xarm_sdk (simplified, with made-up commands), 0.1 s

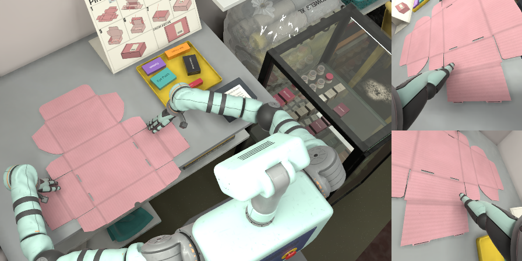R 514 -47 873, -22 -27 -94, 60 72 -35, 23, tips 46 87 62, 22 117 85, 3 129 86. L 470 455 881, -30 34 -89, -60 66 45, 25, tips 47 -87 63, 23 -121 81, -2 -129 85. Base. Camera -184 380 2340, 39 -30 -87, -50 -86 7
right.set_servo_cartesian([513.8, -46.8, 873.0, -159.4, 0.0, 140.4])
right.set_gripper_position(242)
right.move_thumb(46.5, 87.4, 62.3)
right.move_index(22.2, 117.4, 85.3)
right.move_middle(3.3, 128.6, 86.3)
left.set_servo_cartesian([470.4, 454.7, 881.4, 153.0, 0.3, -138.2])
left.set_gripper_position(267)
left.move_thumb(46.6, -86.8, 62.9)
left.move_index(22.8, -120.7, 81.0)
left.move_middle(-2.3, -128.7, 85.3)
base.move(0.0, 0.0, 0.0)

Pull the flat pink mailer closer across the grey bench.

right.set_servo_cartesian([502.2, -78.8, 875.8, -155.9, -0.1, 145.4])
right.set_gripper_position(241)
right.move_thumb(47.0, 87.7, 62.7)
right.move_index(22.2, 120.4, 81.3)
right.move_middle(9.3, 130.6, 82.3)
left.set_servo_cartesian([450.1, 426.9, 879.6, 151.7, -0.4, -139.2])
left.set_gripper_position(270)
left.move_thumb(46.5, -86.8, 62.9)
left.move_index(22.8, -120.5, 81.2)
left.move_middle(7.7, -128.7, 85.3)
base.move(-0.1, 0.0, 0.0)
